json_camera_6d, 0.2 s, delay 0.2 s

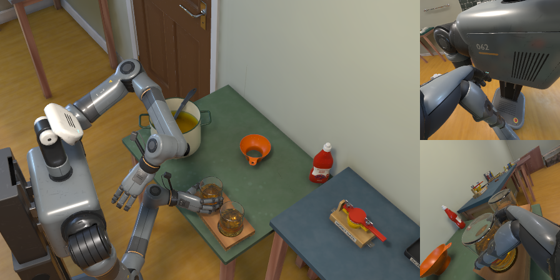R -2 202 1883, 68 -25 69, 68 55 -47, 92, tips 16 -8 123, 29 102 125, 6 100 125, -17 97 122. L -266 157 1573, -30 37 88, 48 -74 47, 91, tips 17 6 123, 29 -101 125, 6 -100 125, -17 -100 121. Base. Camera 1644, 1 -66 -75
{"right": {"position": [-0.002, 0.202, 1.883], "rotation": [0.262, -0.793, -0.550, 0.685, 0.554, -0.473], "gripper": 0.092, "thumb": [0.016, -0.008, 0.123], "index": [0.029, 0.102, 0.125], "middle": [0.006, 0.100, 0.125], "ring": [-0.017, 0.097, 0.122]}, "left": {"position": [-0.266, 0.157, 1.573], "rotation": [-0.823, -0.567, -0.042, 0.484, -0.738, 0.469], "gripper": 0.091, "thumb": [0.017, 0.006, 0.123], "index": [0.029, -0.101, 0.125], "middle": [0.006, -0.100, 0.125], "ring": [-0.017, -0.100, 0.121]}, "base": [0.000, 0.000, 0.000]}

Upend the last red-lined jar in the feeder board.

{"right": {"position": [-0.002, 0.203, 1.883], "rotation": [0.263, -0.793, -0.550, 0.685, 0.555, -0.472], "gripper": 0.096, "thumb": [0.017, -0.013, 0.122], "index": [0.029, 0.107, 0.123], "middle": [0.006, 0.106, 0.125], "ring": [-0.018, 0.106, 0.121]}, "left": {"position": [-0.266, 0.157, 1.573], "rotation": [-0.823, -0.567, -0.042, 0.484, -0.738, 0.469], "gripper": 0.096, "thumb": [0.017, 0.013, 0.122], "index": [0.029, -0.106, 0.123], "middle": [0.006, -0.107, 0.125], "ring": [-0.018, -0.106, 0.121]}, "base": [0.000, 0.000, 0.000]}
